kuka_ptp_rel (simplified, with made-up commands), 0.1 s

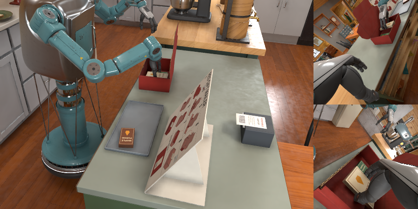R joints 60 16 -42 81 69 -84 -54, 546 -45 57, 14 1 -99, -7 100 0, 53, tips 15 8 125, 21 76 126, 4 76 125. L joints 6 52 29 131 73 -94 -2, 392 370 142, 0 0 -100, -90 43 0, 75, tips 15 -2 124, 21 -92 126, 4 -92 125. Torso joints 260. Base. Camera 796 -1318 739, -15 82 -56, 98 21 4

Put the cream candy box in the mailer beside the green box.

R: PTP_REL {A1 -0.48, A2 -0.11, A3 -0.18, A4 -0.74, A5 -0.22, A6 0.72, A7 -0.80}
R: GRIP(38.0)
